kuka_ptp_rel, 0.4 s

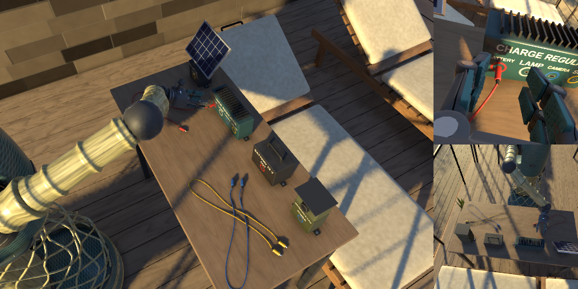R joints 111 4 48 92 45 65 122, 918 91 104, 85 -15 -50, -17 -99 0, 50. Torso joints 646. Base. Camera 411 -889 1277, 31 50 -81, 86 -51 1

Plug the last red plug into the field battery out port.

PTP_REL {A1 1.24, A2 -0.02, A3 5.45, A4 -2.25, A5 18.52, A6 5.30, A7 -5.32}
GRIP(52.3)
